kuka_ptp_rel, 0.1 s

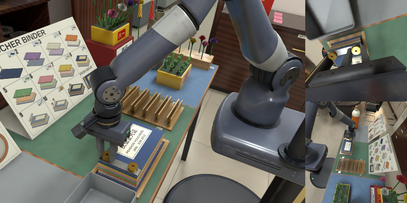R joints -46 52 78 0 50 135, 412 362 85, 0 0 -100, 100 2 0, 26. Torso joints 509. Base. Camera 158 784 621, 26 -77 -58, -91 -40 11

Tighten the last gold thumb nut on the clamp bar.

PTP_REL {A1 -0.05, A2 0.12, A3 -0.24, A4 -0.17, A5 0.37, A6 9.43}
GRIP(0.0)
